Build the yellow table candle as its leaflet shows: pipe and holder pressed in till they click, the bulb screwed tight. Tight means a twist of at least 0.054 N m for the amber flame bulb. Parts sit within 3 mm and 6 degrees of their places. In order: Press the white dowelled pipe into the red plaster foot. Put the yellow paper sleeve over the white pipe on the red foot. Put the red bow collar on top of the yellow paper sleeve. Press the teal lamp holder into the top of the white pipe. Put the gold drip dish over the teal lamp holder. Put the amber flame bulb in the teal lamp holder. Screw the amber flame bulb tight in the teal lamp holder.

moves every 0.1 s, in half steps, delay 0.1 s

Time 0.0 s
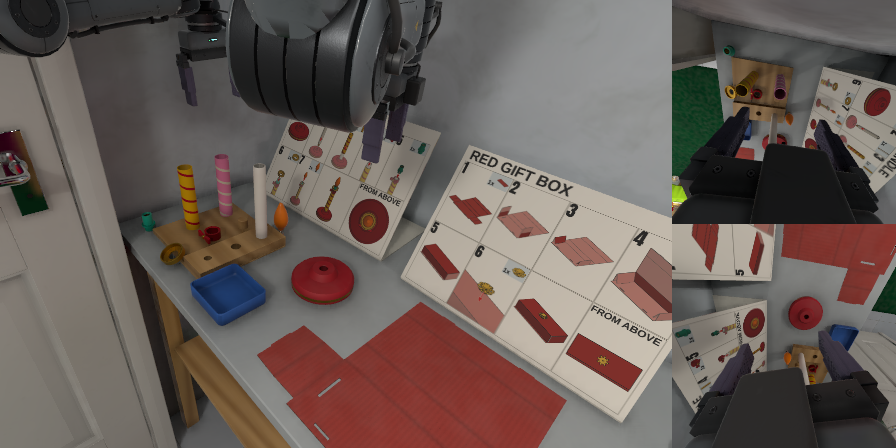C532 R525564414498600505454503411094e498511325 L442563465506600500574496568094e408516380

hold
R504500494
R511500485502500498500
R521500470504500494500
R530500454507500493500
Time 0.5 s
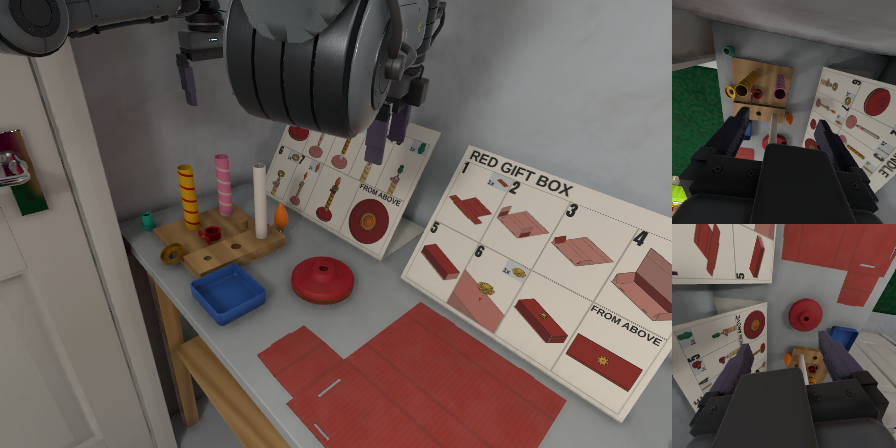C532 R527564410500600506454506411094e498512321 L442563465506600500573496568094e408516380

R539500441509500491500
R548500432511502489500
R550500426511502489500
R552500424511500489500
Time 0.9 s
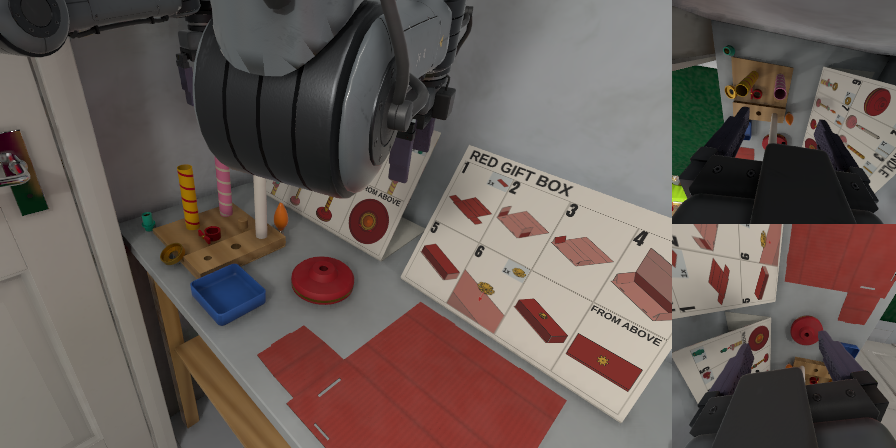C532 R537563395508599514454516413094e496516305 L442563465506600499574496568094e409516380

R552500424511500487500
R552500426511502487500
R548500432509502489500
R539500441509500491500
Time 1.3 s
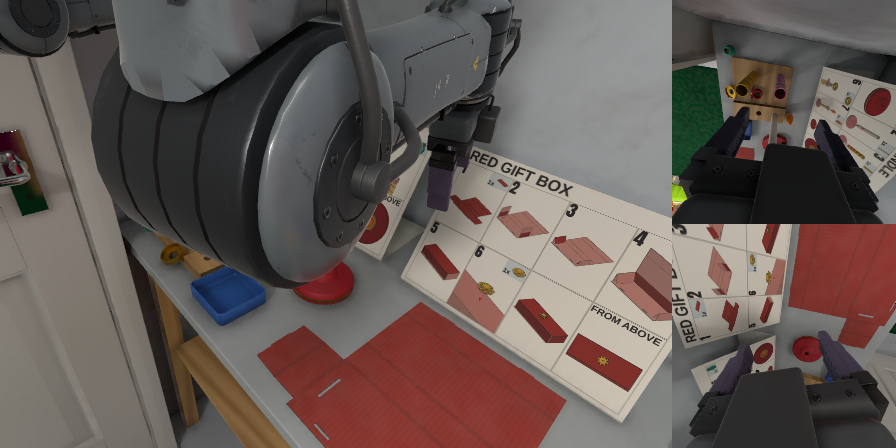C532 R547563381516596522455527415094e493516293 L442564465506600499574496568094e409516380

R530500456507500493500
R521500470504500494500
R513500483
hold
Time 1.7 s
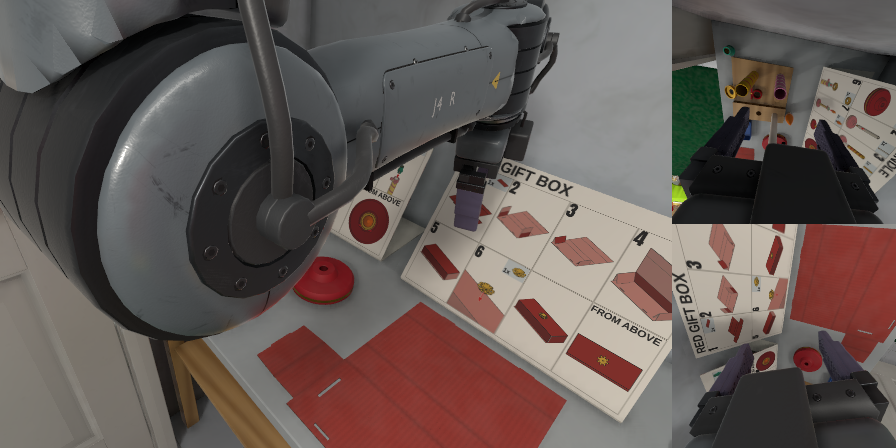C532 R553563372521594526457533416094e487516286 L442564465506600499573496568094e408516380

hold
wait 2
L500500500500502500500
L502502504504510500500
L507504509508524499500
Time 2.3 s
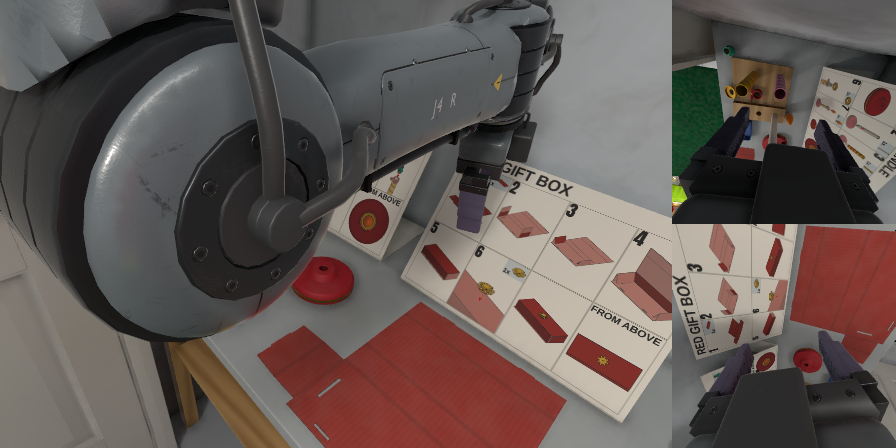C532 R553563372521594526457533416094e487516286 L442564465506600500575495566094e408516380

L511506513514538499500
L514508519518552501500
L516508521522562502500
L520508524526568502500
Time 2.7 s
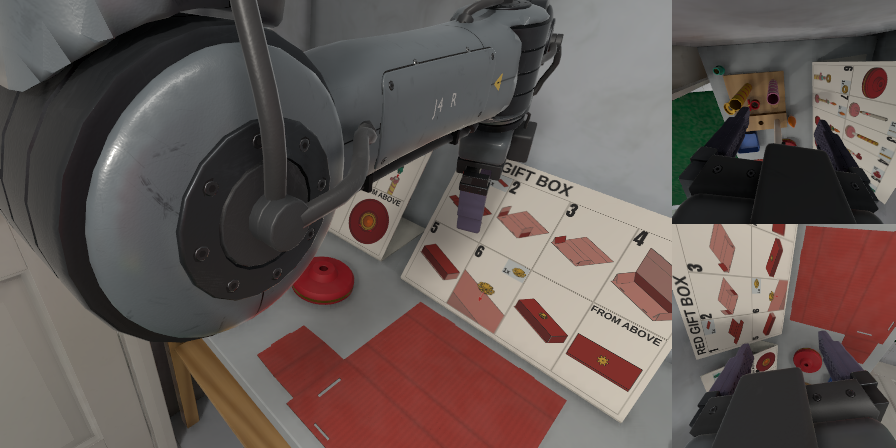C532 R553563372521594526457533416094e487516286 L444565468507599507590491543094e408516380

L524506520526572504500
L524504520526570506500e484500495
L525504518525564508500e489500491
L523504512523556508500e491498493
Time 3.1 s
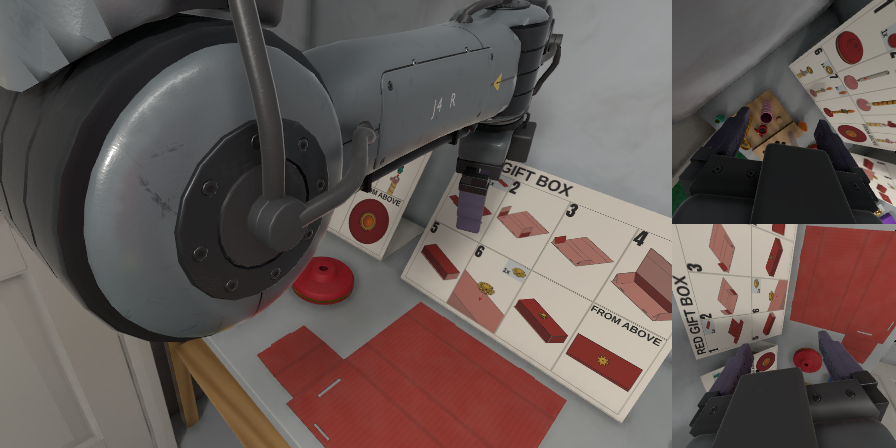C532 R553563372521594526457533416094e487516286 L450566474512596523598491483094e404516379

L517500509517544507500e490498495
L511500507512530505500
L506500502506514502500
L502500500502504500500
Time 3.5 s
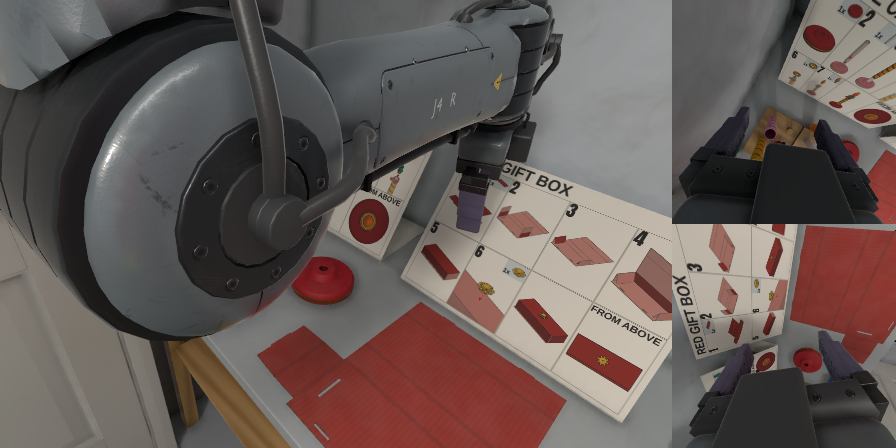C532 R553563372521594526457533416094e487516286 L453567475516594530589500454094e402516378

L500500500
hold
hold
B499498500
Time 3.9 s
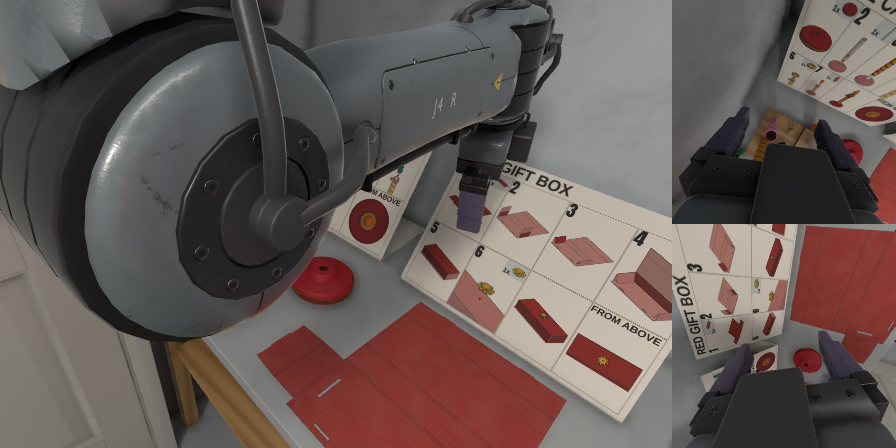C532 R553563372521594526457533416094e487516286 L453567475516594531589500453094e402516378

B495490500
B488477500
L502504494500500500500 B482465500
B477455500
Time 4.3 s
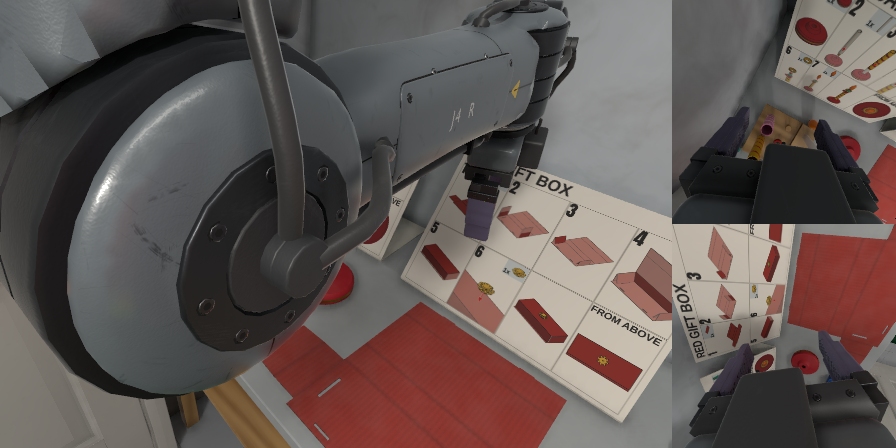C532 R556563362521594526457533416094e490516276 L456567466516594531589500454094e405516368

L500500498 B475450500
B474449500
B475451500
B479457500
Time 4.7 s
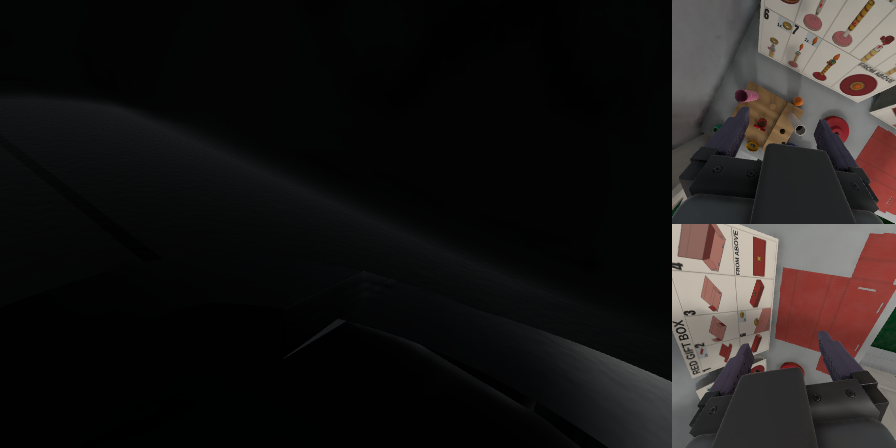C532 R563563338521594526457533416094e497516252 L463567441516594531589500454094e412516345

B483467500
B489479500
hold
hold
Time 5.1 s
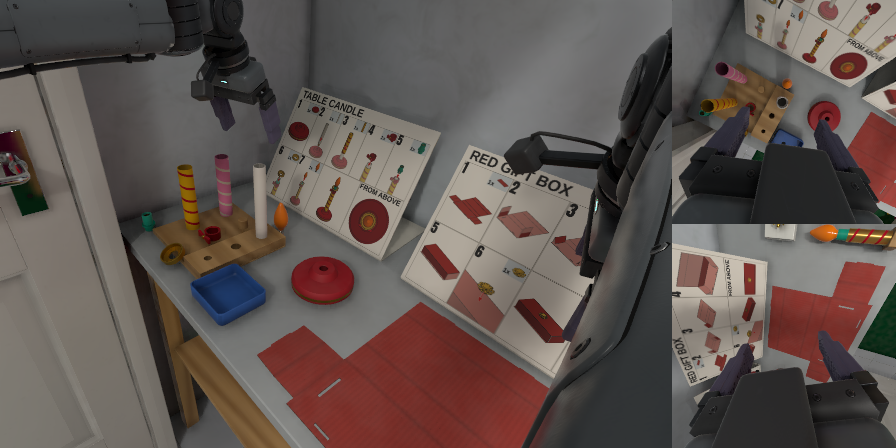C532 R567563326521594526457533416094e500516242 L466567430516594531589500454094e415516334

hold
hold
hold
hold
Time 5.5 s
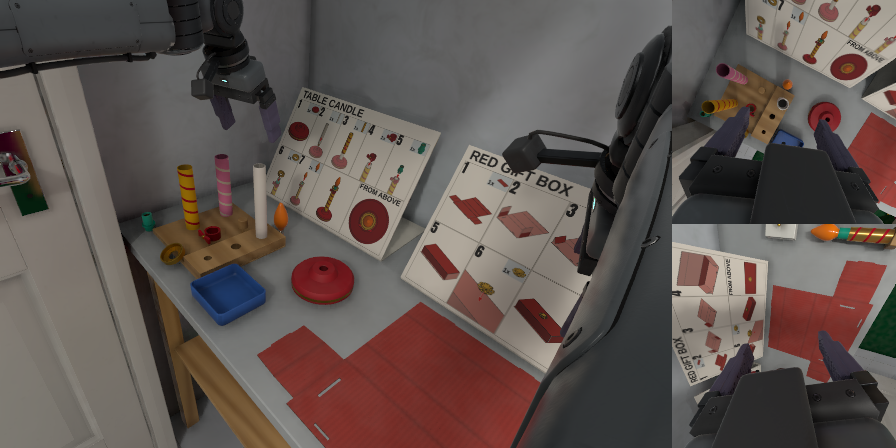C532 R567563328521594526457533416094e500516242 L466567431516594531589500454094e415516334

hold
L500514500500500500460
L502530502500500500460
L501550506500500500460
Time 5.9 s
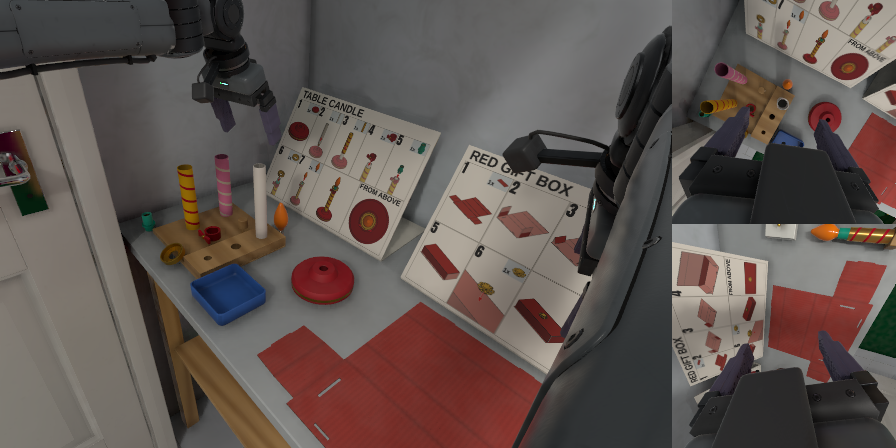C532 R567563328521594526457533416094e500516242 L466569431516594531589500454094e415516334

L503568508
L507580515
L510584521502500500468
L510576523
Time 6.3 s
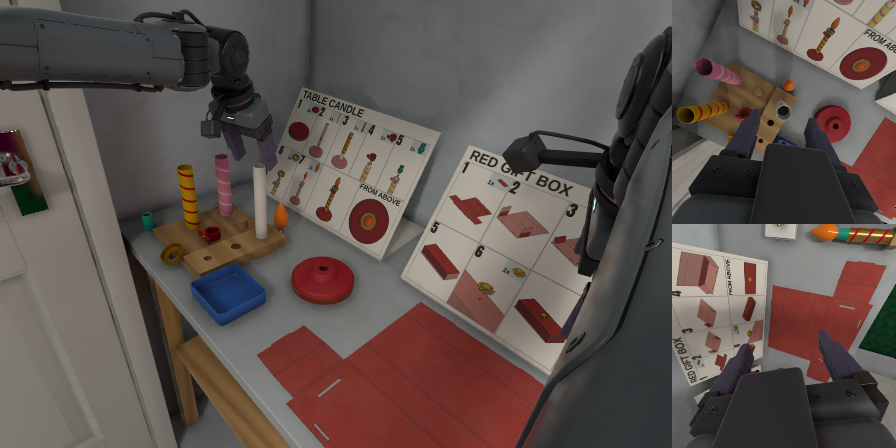C532 R567563327521594526457533416094e500516242 L468585434516594531589500454057e417516337

L508564519
L509546515
L505530510
L501514506
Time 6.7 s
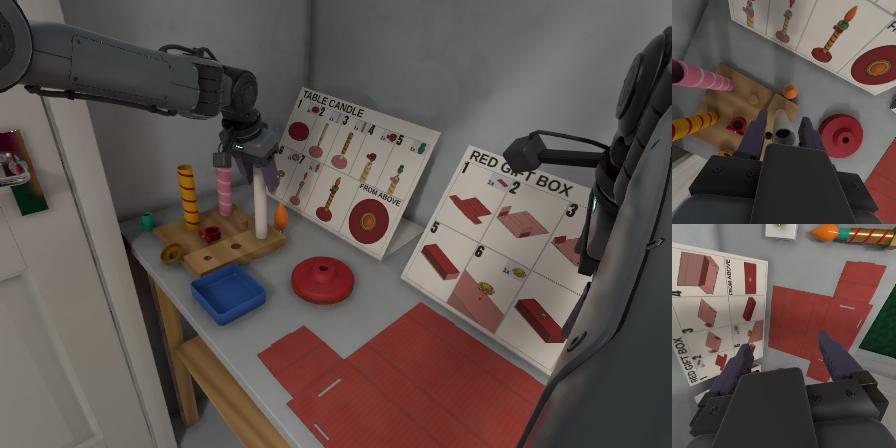C532 R567563328521594526457533416094e500516242 L470598438516594531589500454046e421516345

hold
hold
L500500498500500500468
hold
hold
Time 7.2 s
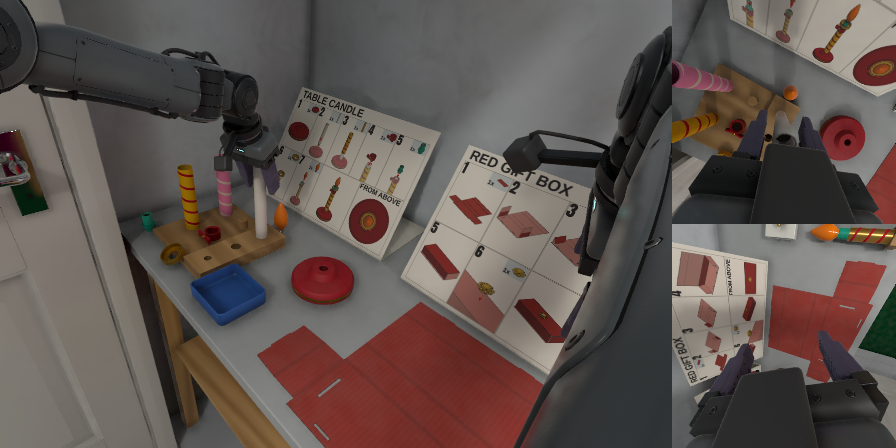C532 R567563328521594526457533416094e500516242 L470599438516594531589500454039e421516346

hold
hold
hold
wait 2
L500484502
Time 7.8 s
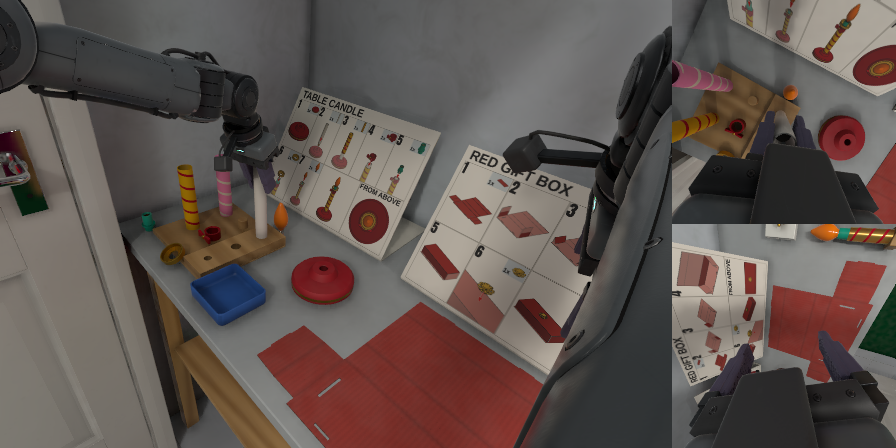C532 R567563328521594526457533416094e500516242 L470599438516594531589500454027e421516346

L502466500
L506446495498506500500
L515434487498514500500
L537436471500520500500
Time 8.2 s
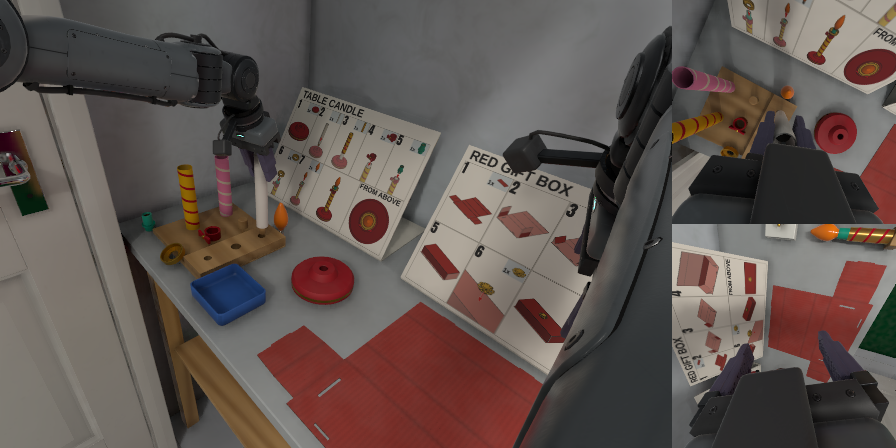C532 R567563328521594526457533416094e500516242 L471587437518594530586500449027e419516342

L558444455500522500500
L573460440500522500500
L577476438500522500500
L578490436500522500500
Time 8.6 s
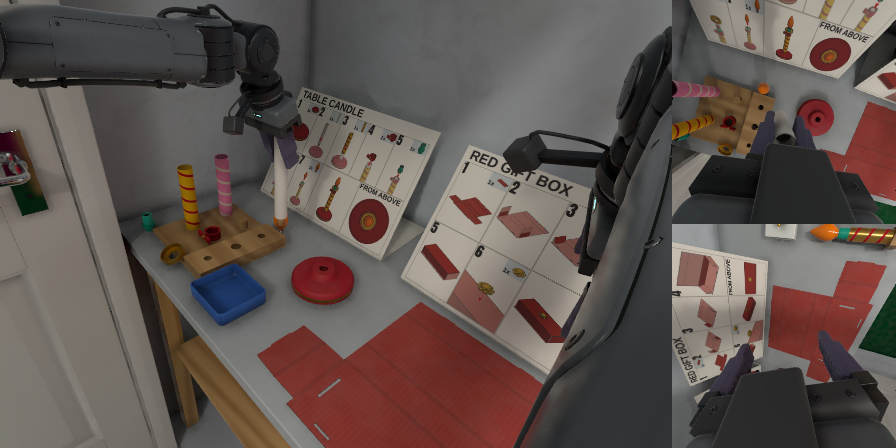C532 R567563328521594526457533416094e500516242 L486578425522594527576500435027e418516339

L578500436500524500500
L573512440500522498500
L564522449498518498500
L545522462498514500500
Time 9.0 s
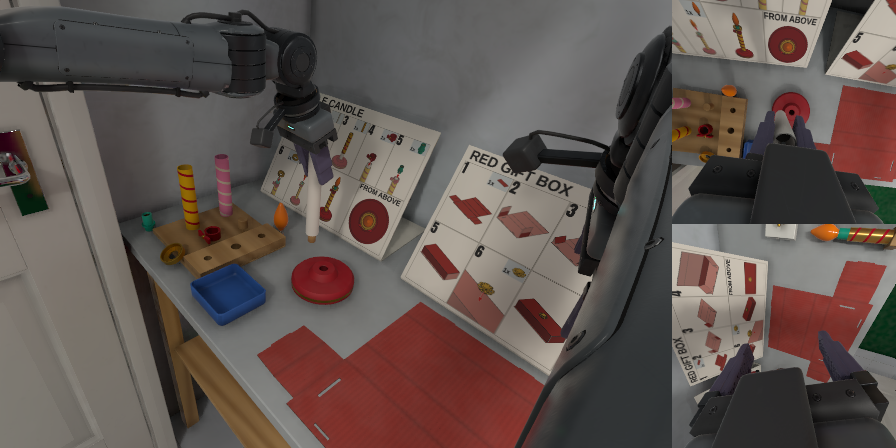C532 R566563328521594526457533416094e500516242 L502581412527594523565500424027e420516340

L528518478500510500500
L511512491
hold
hold
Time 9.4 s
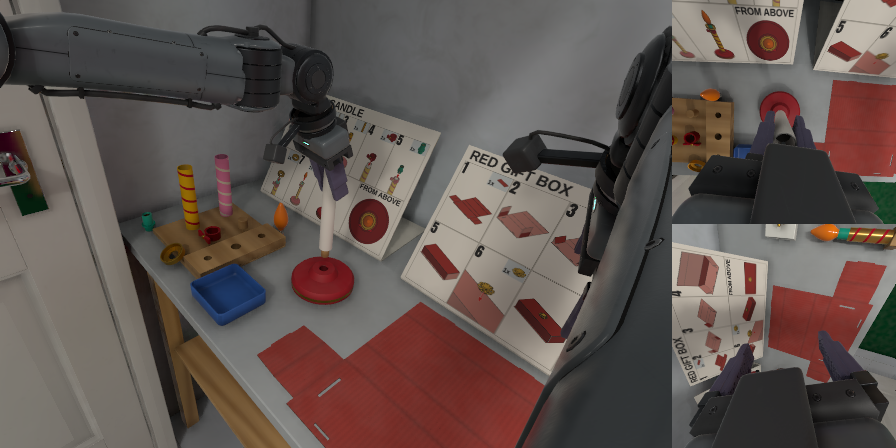C532 R567563328521594526457533416094e500516242 L506583409528594522561500421027e421516341

L500500500
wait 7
L498510500
L496522500
L498528498502500500500
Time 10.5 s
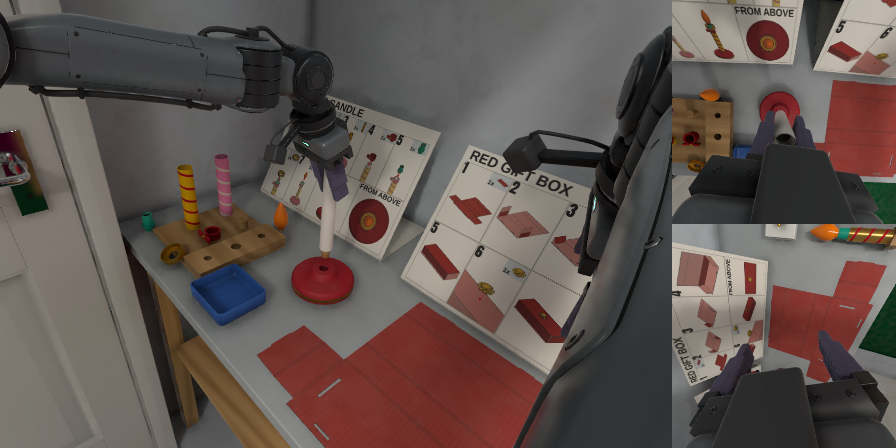C532 R567563328521594526457533416094e500516242 L505585409527594522562500421027e421516341

L500526500
L500522500
L500516500
L500512500
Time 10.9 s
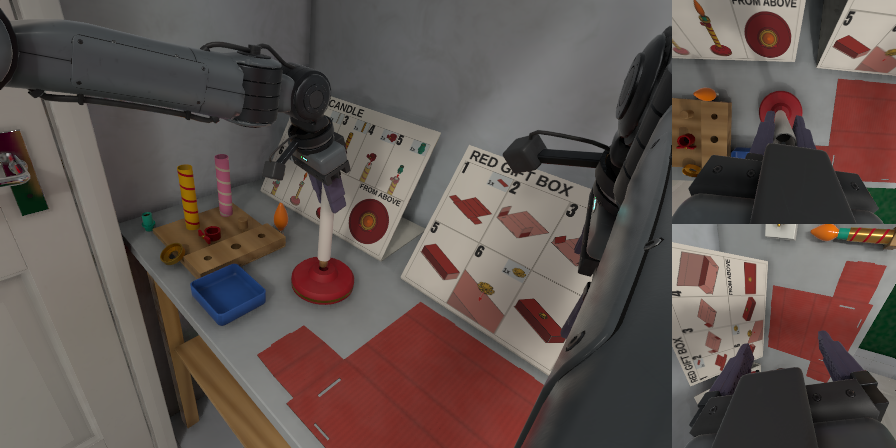C532 R567563328521594526457533416094e500516242 L505590408527594522562501421027e421516342

L500510500
hold
hold
hold
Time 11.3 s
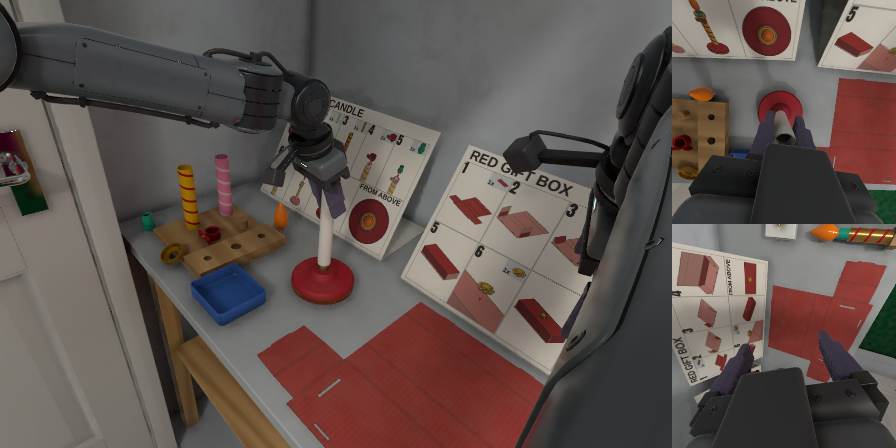C532 R567563328521594526457533416094e500516242 L505592408528594522562501421027e422516342

L500506500
L500514500
L500518500
L500516500
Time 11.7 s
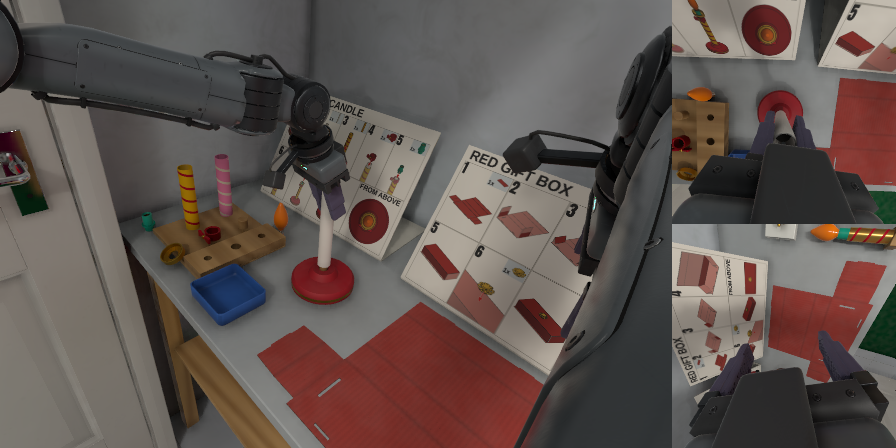C532 R567563328521594526457533416094e500516242 L505594408528594522562501421027e422516342

L500512500
L500512500
hold
L498510500
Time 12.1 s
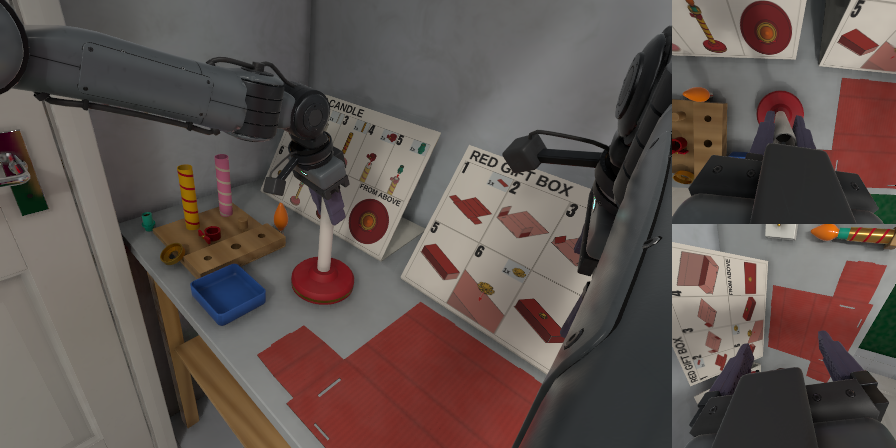C532 R566563328521594526457533416094e500515242 L506596408528593523562501421027e423516342

hold
hold
L498506500
L498504500
L498500500
L498496500
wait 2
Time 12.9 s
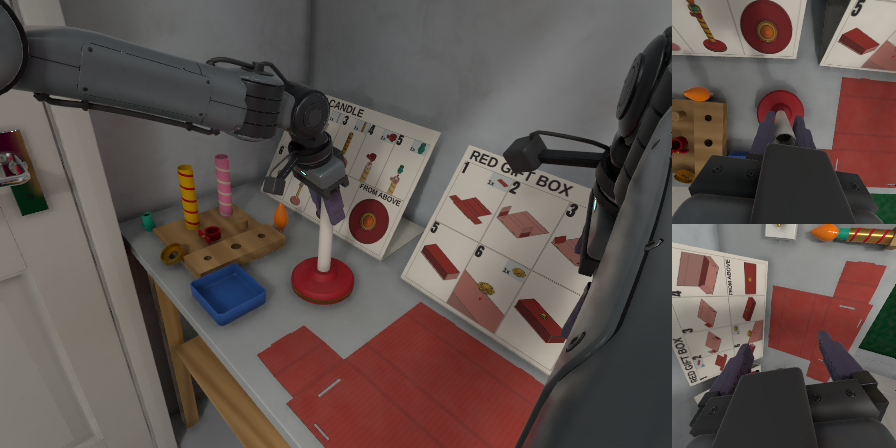C532 R567563327521594526457533416094e500516242 L505595408527594522562501421027e423516343

hold
L500500500
hold
hold
hold
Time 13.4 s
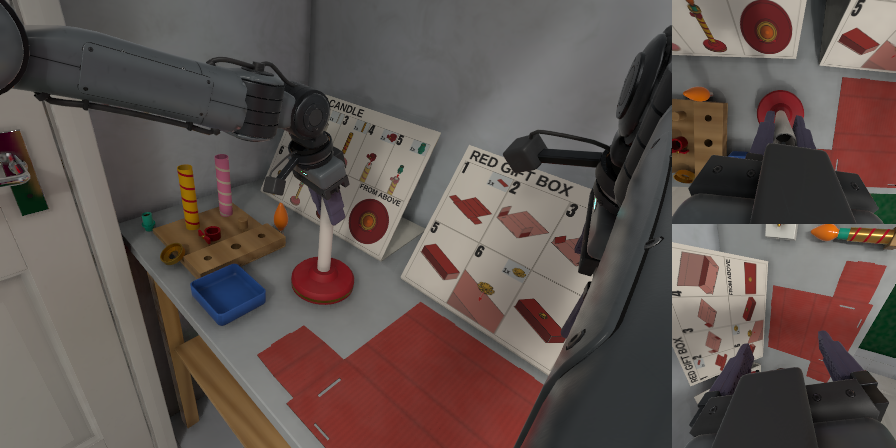C532 R567563328521594526457533416094e500516242 L505596408527594522562501421027e423516343

L498500500500500500518
hold
hold
hold
L500500500
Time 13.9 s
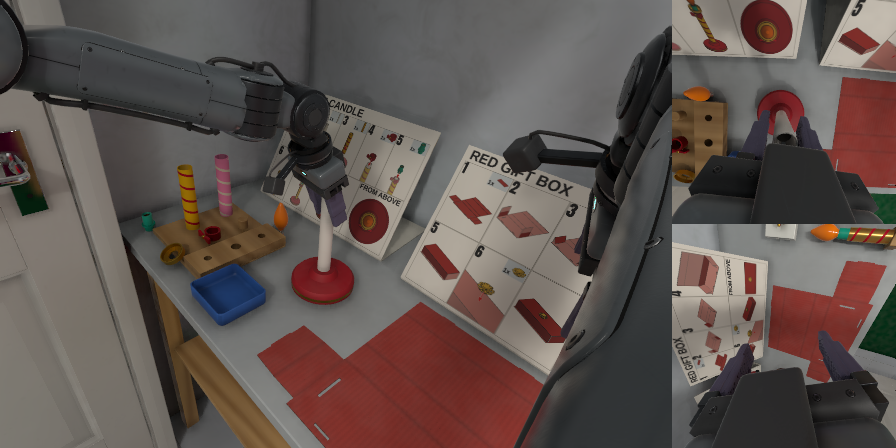C532 R566563328521594526457533416094e500516242 L505596408527594522562501421045e423516342

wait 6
L502500498
hold
hold
hold
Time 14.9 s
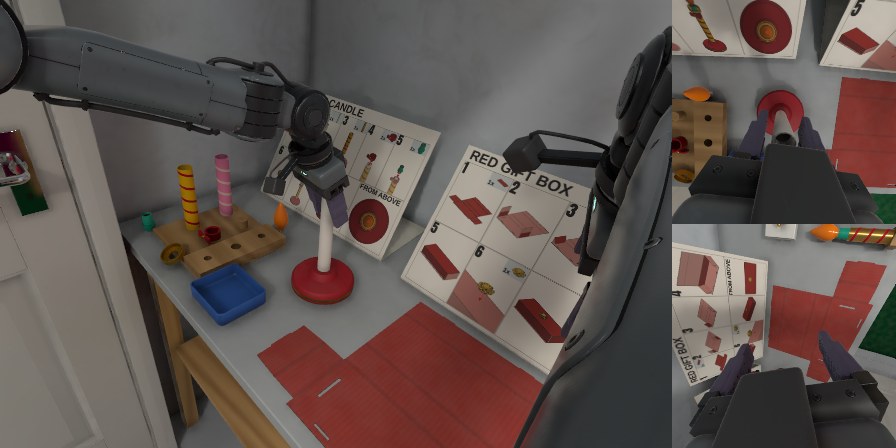C532 R567563328521594526457533416094e500516242 L505596408527594522562501421045e423516342

L500482500
L500460502
L498440502500496500500
L496424504500490500500
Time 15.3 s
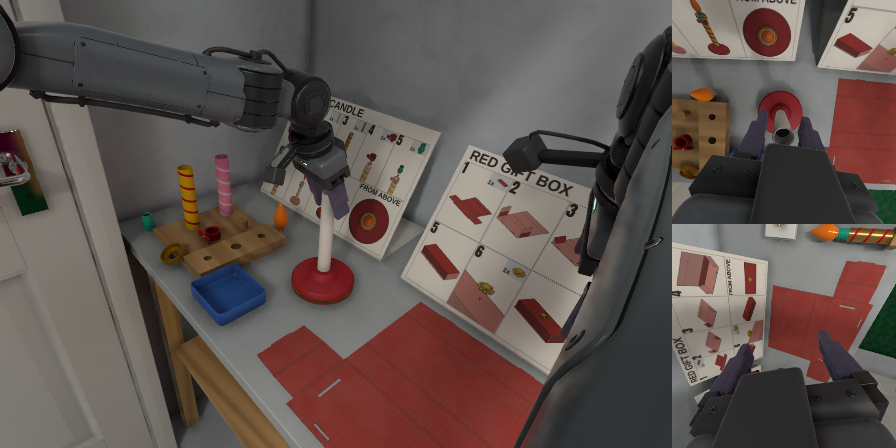C532 R567563328521594526457533416094e500516242 L505587408527593523563501422045e421516341

L479424508498484500500
L456434518498480500507
L431452528500478500500
L413472535500476500500
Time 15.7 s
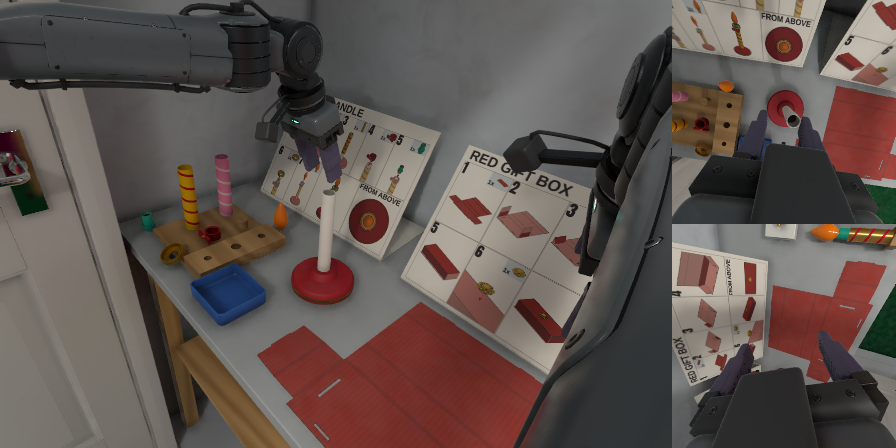C532 R567563328521594526457533416094e500516242 L496573412524593526573500432045e415516338

L402488540500474500500
L402500540500474500500
L404508540500474500500
L404512540500474500500
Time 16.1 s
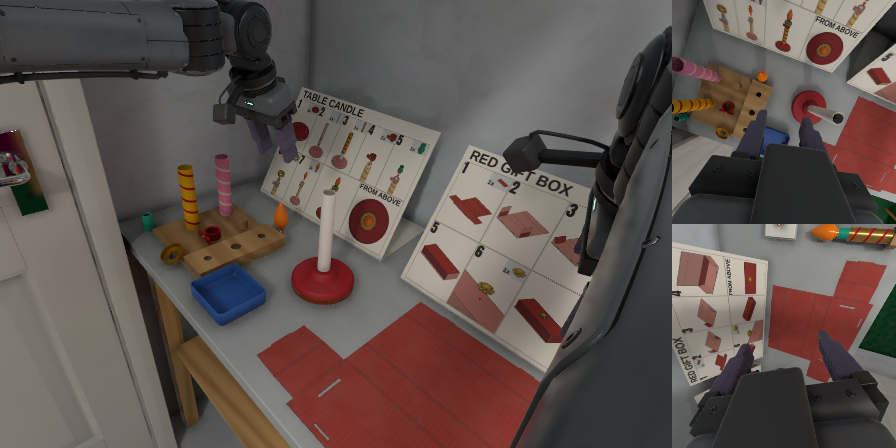C532 R566563328521594526457533416094e500516242 L477572420520593530584500446052e412515333

L404516540500476500500
L404520540500476502500
L404524540500474502500
L406526542500474500500
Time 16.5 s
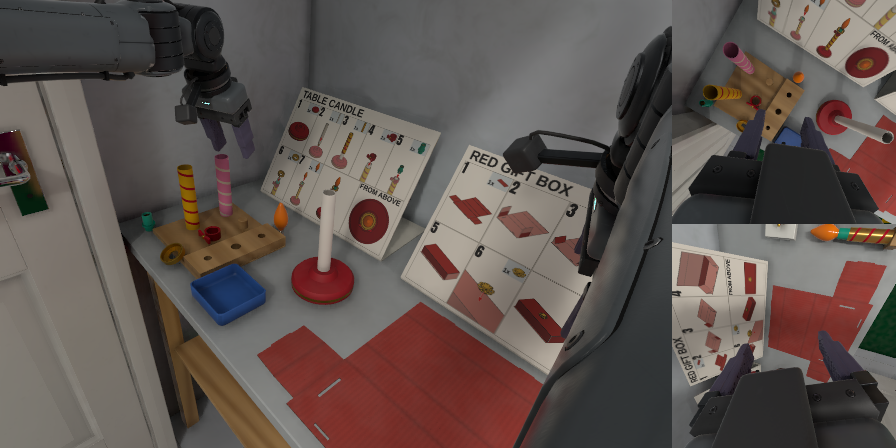C532 R567563328521594526457533416094e500516242 L456575429514594532593500462052e413515328

L408532541500474500500
L412534541500474500500
L419536537502476500500
L431538534502480500500
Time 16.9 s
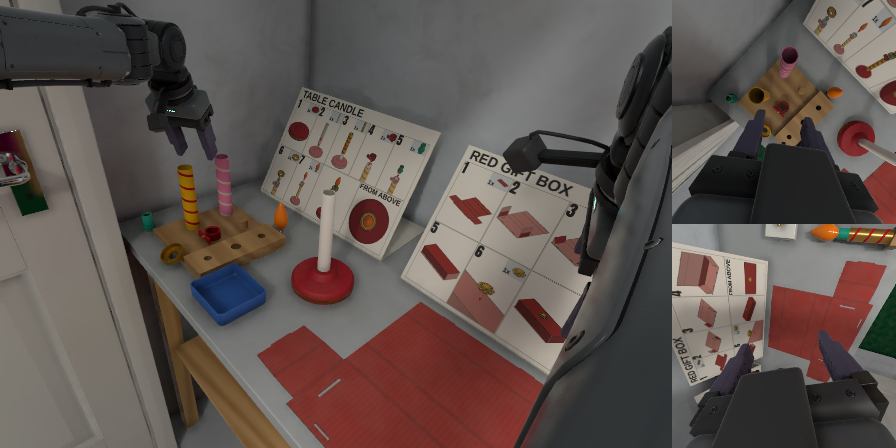C532 R567563328521594526457533416094e500516242 L434584439507594535599499483052e416516332

L454534526500484502500
L474524518500490502500
L489514507500494500500
L496504502500498500500
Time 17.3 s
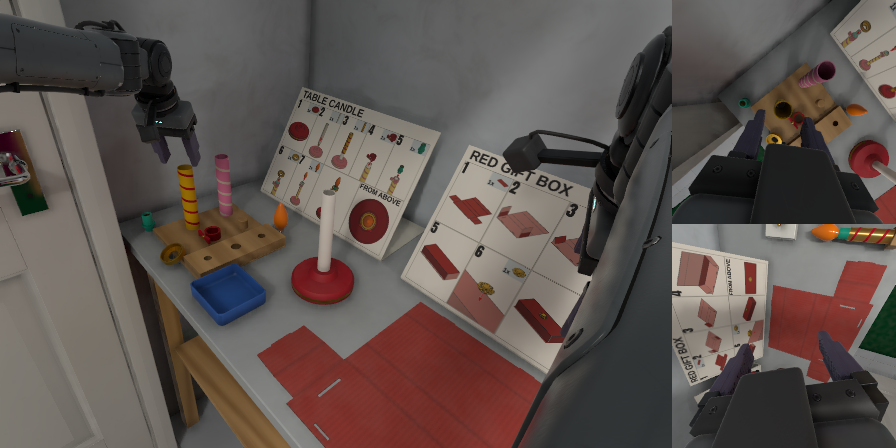C532 R566563328521594526457533416094e500516242 L427590443503594535600499492052e416516336

hold
hold
L502512502
L501526506
L503540514
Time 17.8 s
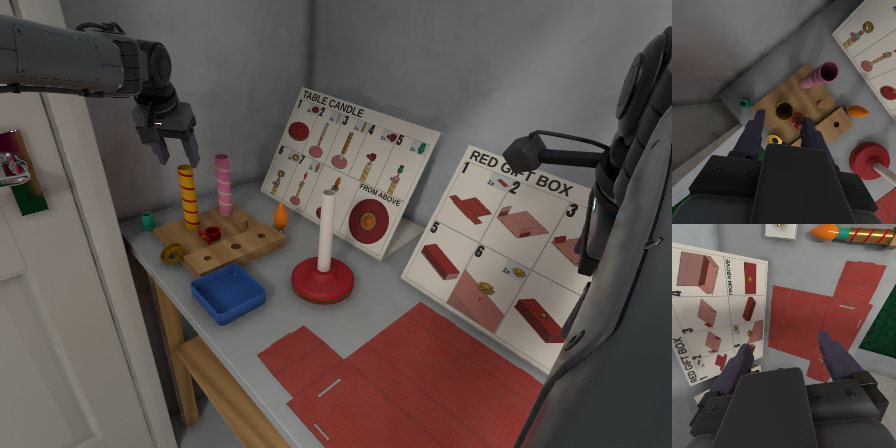C532 R566563328521594526457533416094e500516242 L427591443503594535600500492052e416516337

L502550518500500502500
L502552518
L501548518
L501538514
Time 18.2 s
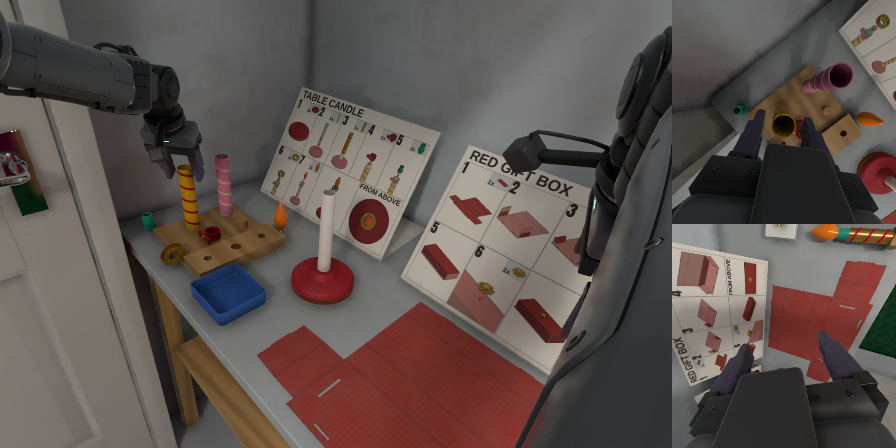C532 R567563328521594526457533416094e500516242 L428602447502594535600500492052e417516346

L501524510
L502512504
hold
hold
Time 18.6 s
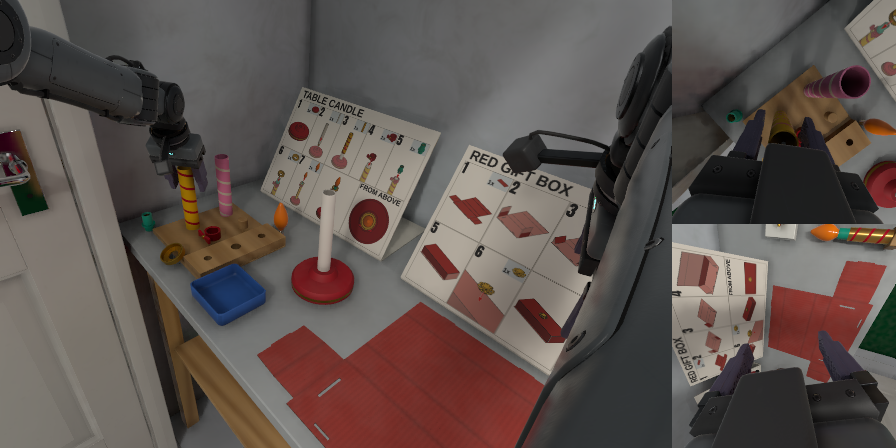C532 R567563328521594526457533416094e500516242 L428607449502594535600500492052e417516349

L500500500500500500475
hold
hold
hold
hold
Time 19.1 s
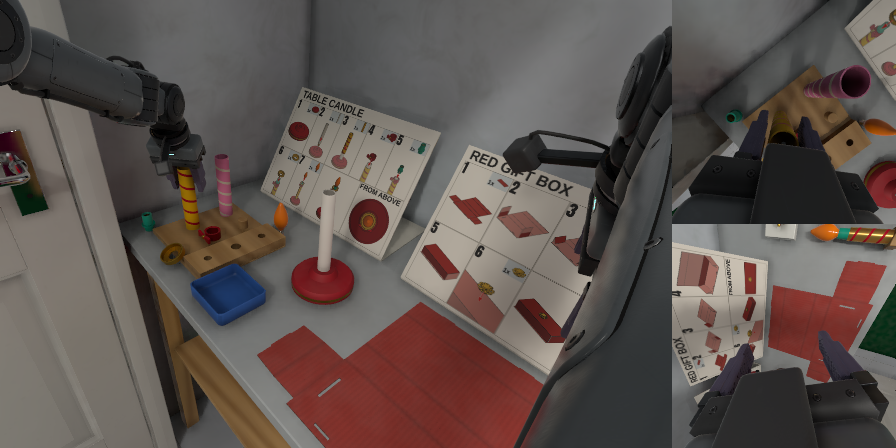C532 R567563328521594526457533416094e500516242 L428607449502594535600500492036e417516349

hold
hold
L500500500500500500493
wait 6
L500484498500502500500
L502464498500506500500
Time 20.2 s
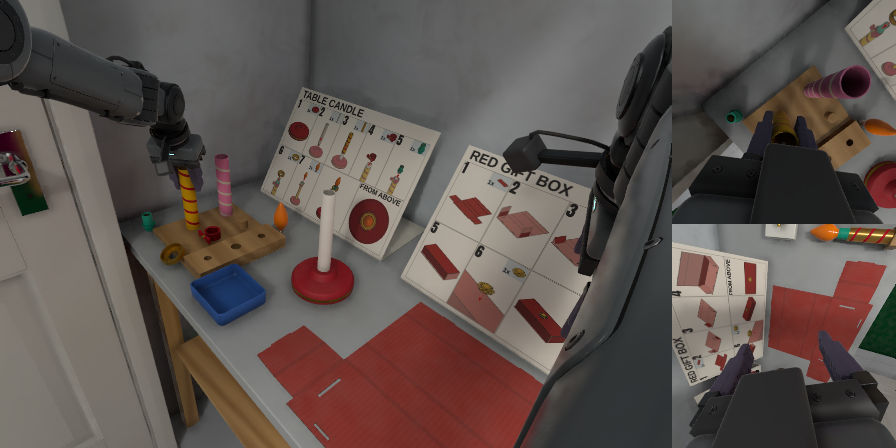C532 R567563328521594526457533416094e500516242 L428606449503594535600500491031e417516348

L513442493500512500500
L525424488500516500500
L542418479500520500500
L554420472500524500500
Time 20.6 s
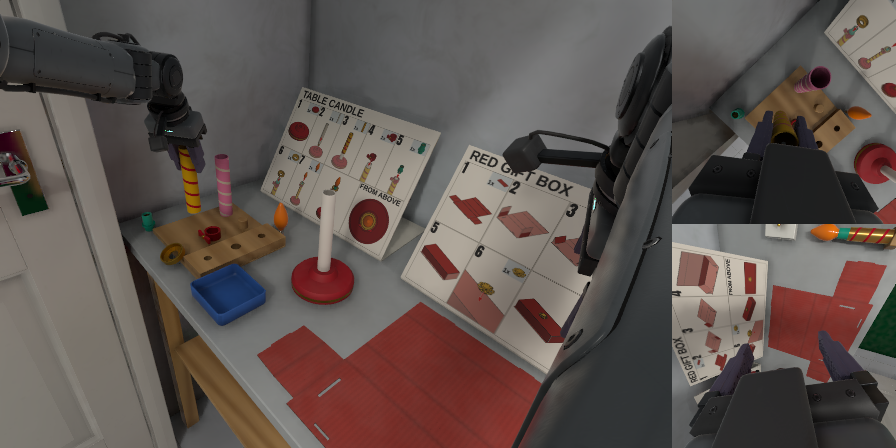C532 R566563328521594526457533416094e500516242 L433590446507594535598501480031e416516341

L565426467498524500500
L573432462498522500500
L580436460500522498500
L580442458500524500500
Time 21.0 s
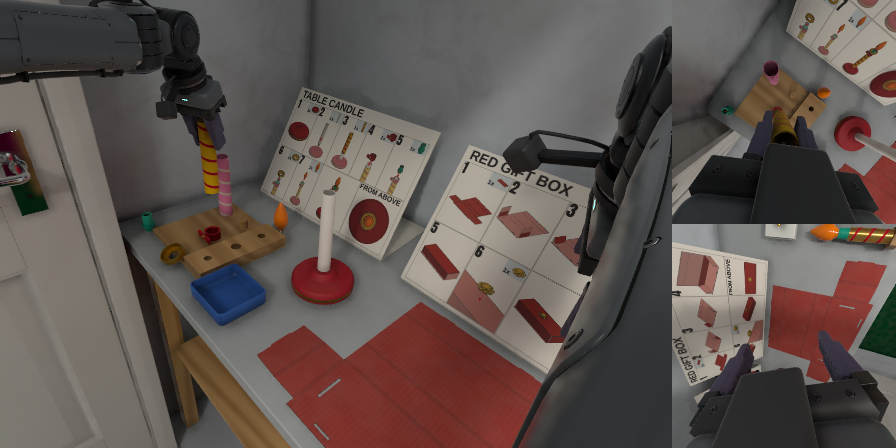C532 R567563328521594526457533416094e500516242 L447576439512594533594501465031e416516335

L582448459500524500500
L584450457500524500500
L586454455498524500500
L586456455498524500500
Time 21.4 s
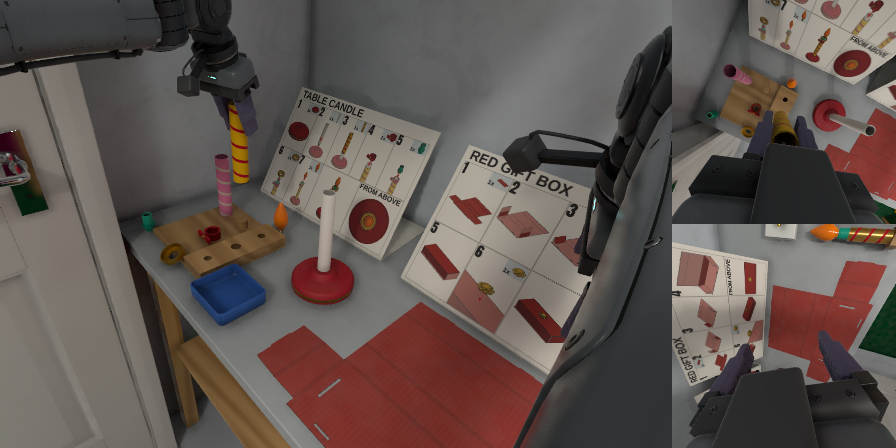C532 R566563328521594526457533416094e500516242 L467563428518594530585501447031e415516332

L588458455500524498500
L590462453500522498500
L590466453498522500500
L590470455498524500500
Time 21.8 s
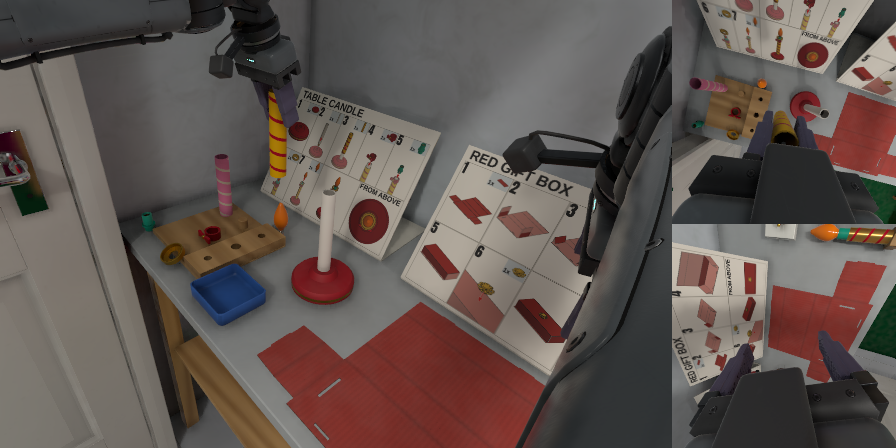C532 R566563327521594526457533416094e500516242 L484556419523594527575501434031e414516335

L586476455500522500500
L576482458500520500500
L557490471500514498500
L540496479498510498500
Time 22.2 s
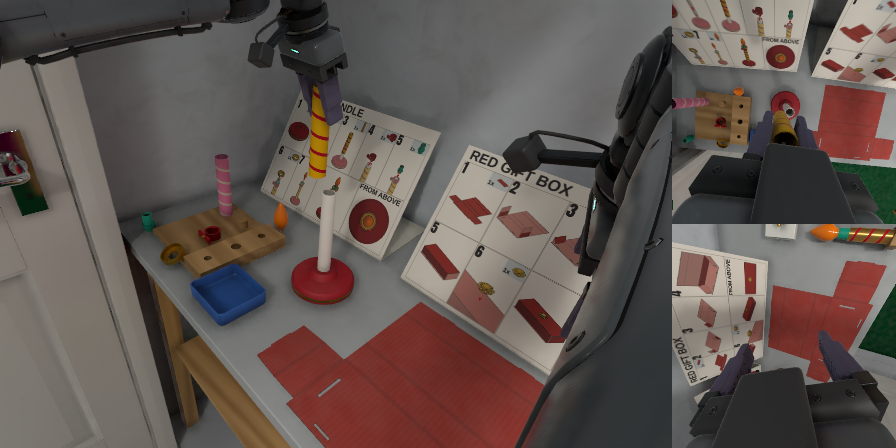C532 R567563328521594526457533416094e500516242 L503550410527594523563501423031e419516342

L519500490
hold
hold
hold
hold
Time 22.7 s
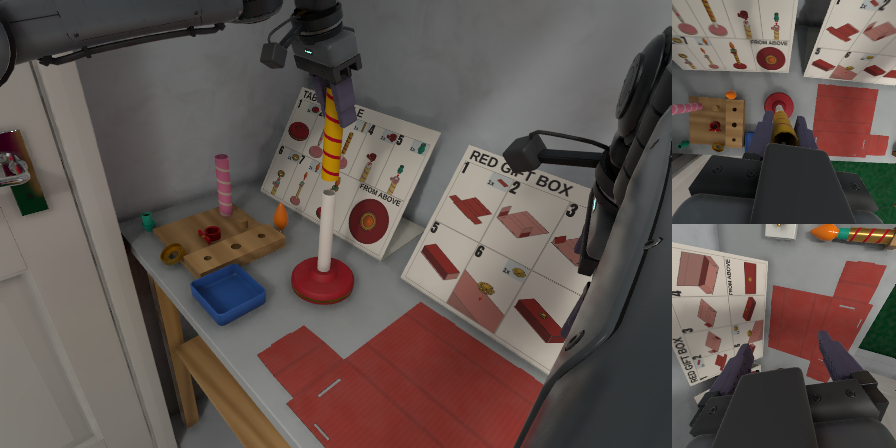C532 R567563328521594526457533416094e500516242 L506550408528594521562500421031e420516342

L498510498
L496520498
L496526498
L498526500
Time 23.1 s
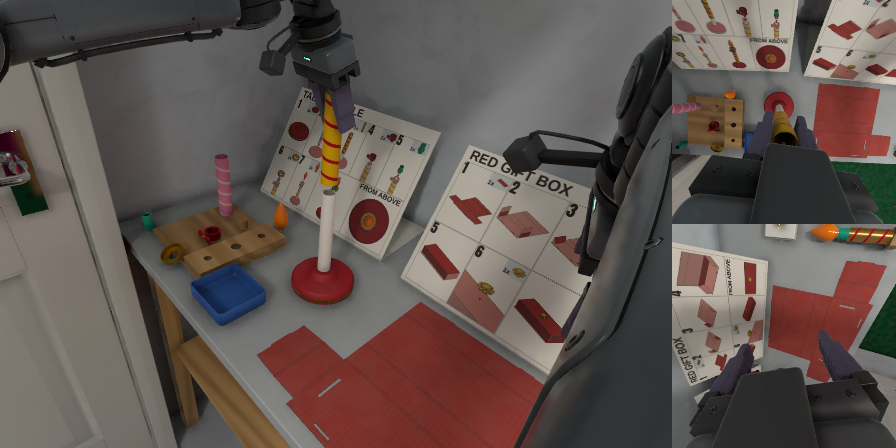C532 R566563328521594526457533416094e500516242 L505554408528594521562500421031e419516342

L500522500
L500516500
L500512500
L500510500
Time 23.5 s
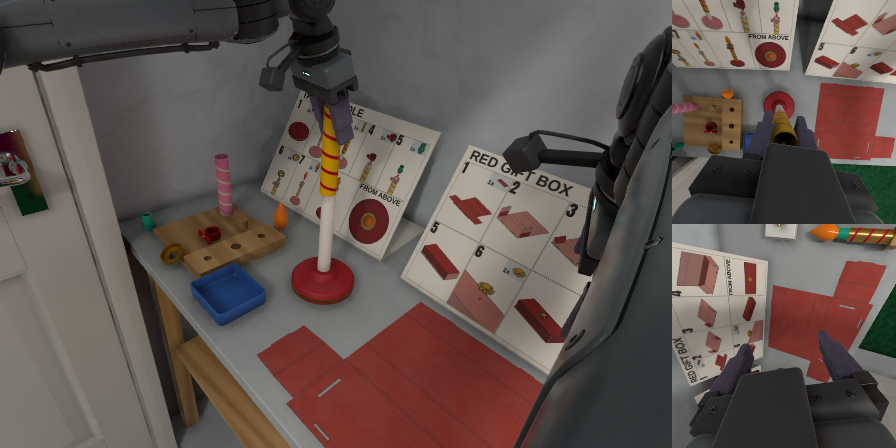C532 R566563328521594526457533416094e500516242 L505558408528594521562500421031e418516342

hold
hold
L498500498
L498490498
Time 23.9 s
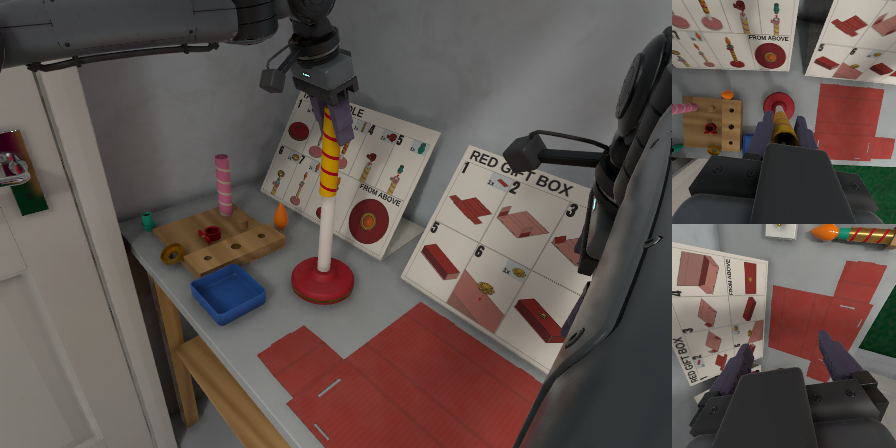C532 R567563328521594526457533416094e500516242 L505558408528594522562500421031e418516342

L500474500
L502466502
L500472500
L500480500
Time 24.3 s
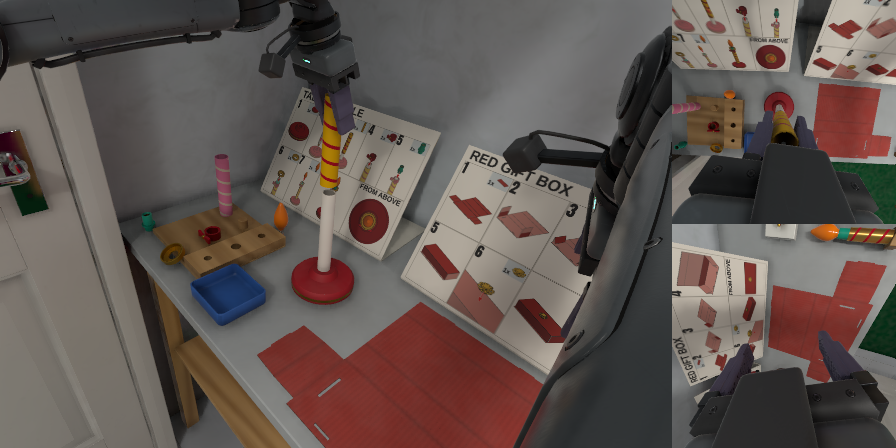C532 R567563328521594526457533416094e500516242 L505552408528594521562500421031e419516342

L500488500
hold
hold
hold
hold
